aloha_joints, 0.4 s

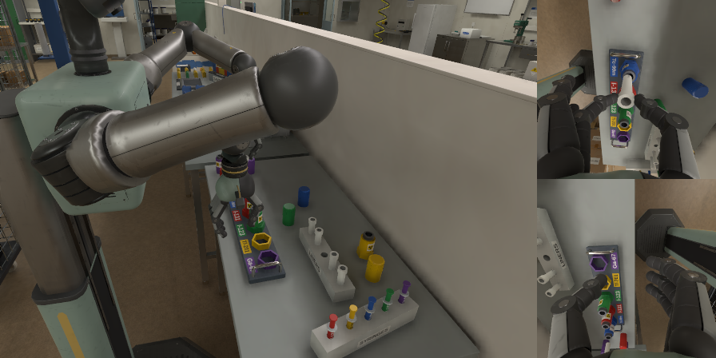R joints 115 25 -105 140 -70 11 21, 324 -87 220, 0 0 -100, -100 -7 0, 57, tips 0 -38 145, 23 36 146, 0 37 147, -23 36 146. L joints 126 59 -127 126 -77 14 -26, 411 310 215, -5 -1 -100, 100 3 -5, 20, tips 0 19 144, 23 -78 145, 0 -18 146, -23 -80 144. Torso joints 823. Base. Camera 248 -739 721, 20 85 -49, 98 -22 2
[2.197, 1.033, -2.218, 2.200, -1.337, 0.240, -0.457, 0.16, 0.000, 0.019, 0.144, 0.023, -0.078, 0.145, 0.000, -0.018, 0.146, -0.023, -0.080, 0.144, 2.010, 0.433, -1.839, 2.448, -1.218, 0.196, 0.360, 0.45, 0.000, -0.038, 0.145, 0.023, 0.036, 0.146, 0.000, 0.037, 0.147, -0.023, 0.036, 0.146, 0.823, 0.000, 0.000, 0.000]

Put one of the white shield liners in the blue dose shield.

[2.177, 1.032, -2.222, 2.200, -1.325, 0.219, -0.453, 0.04, 0.000, 0.009, 0.141, 0.023, -0.078, 0.145, 0.000, -0.002, 0.140, -0.023, -0.080, 0.145, 2.010, 0.432, -1.839, 2.449, -1.218, 0.195, 0.362, 0.45, 0.000, -0.038, 0.145, 0.023, 0.037, 0.146, 0.000, 0.036, 0.147, -0.023, 0.036, 0.146, 0.823, 0.000, 0.000, 0.000]
